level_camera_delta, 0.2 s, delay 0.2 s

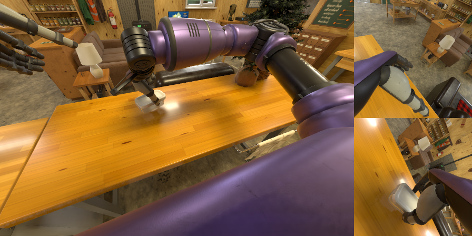R -149 396 553, 26 93 24, -64 -2 77, 62, tips 25 19 217, 27 136 219, 12 78 110, -18 75 98, -39 73 89. L -491 155 516, 30 68 67, 95 -30 -12, 168, tips 26 19 216, 37 -182 218, 7 -183 219, -22 -184 213, -49 -181 180. Camera 472, 1 72 70, 100 -1 0

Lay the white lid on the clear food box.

R501505499500500500485t501528497i501473496m500500500r500500500l501499500 L500500500
